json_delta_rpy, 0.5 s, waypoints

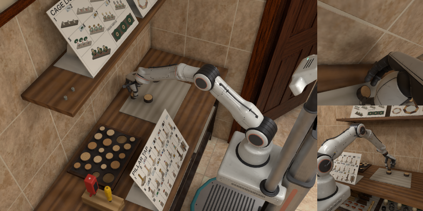R 854 -184 55, 2 -2 -100, 77 -64 3, 40, tips 21 36 177, 34 97 178, 9 97 178, -14 57 94, -30 55 84. Base. Camera 87 1050 1523, 29 -61 -74, -90 -44 1

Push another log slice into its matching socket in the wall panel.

{"arm": {"position": {"x": -0.4, "y": 0.2, "z": -14.4}, "rotation": {"roll": 0.0, "pitch": -0.1, "yaw": 0.0}, "grip": 0.12, "thumb": {"thumb_x": 0.0, "thumb_y": 8.7, "thumb_z": -0.7}, "index": {"index_x": 0.0, "index_y": -7.1, "index_z": 0.1}, "middle": {"middle_x": 0.0, "middle_y": -5.5, "middle_z": -0.6}, "ring": {"ring_x": 0.0, "ring_y": 0.0, "ring_z": -1.0}, "little": {"little_x": 0.4, "little_y": 0.0, "little_z": 0.0}}, "base": {"forward": 0.2, "left": 0.0, "turn_left": 0.0}}
